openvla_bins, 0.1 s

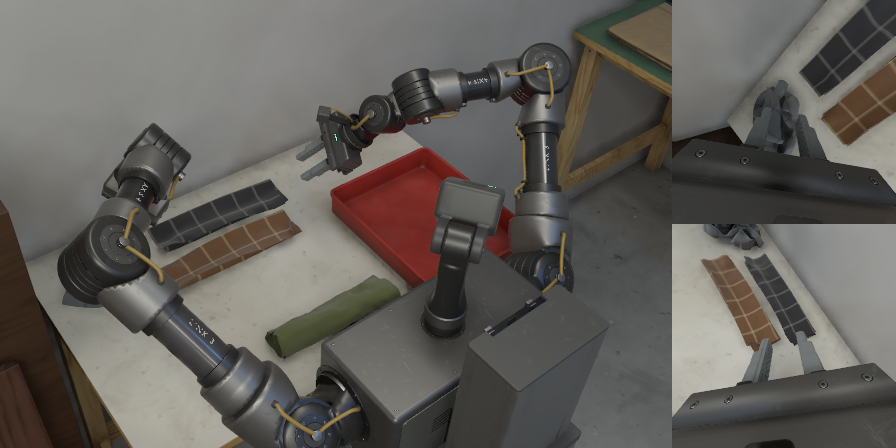R -61 -117 1660, -72 42 55, -22 -89 40, 35. L -387 -13 1562, -31 37 87, 85 53 8, 35. Base. Camera 1212, 3 -72 -69

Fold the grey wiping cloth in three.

128 128 128 128 128 128 81 127 127 129 128 121 121 81 128 128 128
